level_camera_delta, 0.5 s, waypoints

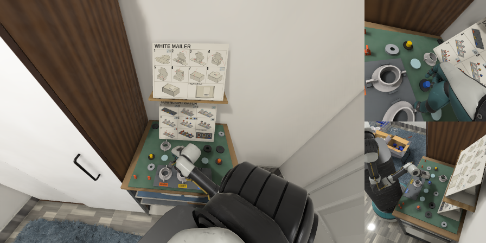R -32 678 393, 0 100 -1, -57 0 82, 46, tips 15 5 124, 15 88 126, 6 43 74, -10 40 66, -22 40 59. Base. Head -43 42. Camera 754, 0 67 74, 100 0 0

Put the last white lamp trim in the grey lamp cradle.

R454500575501570500501t500500500m500500500r500500500l501499501 B500500500
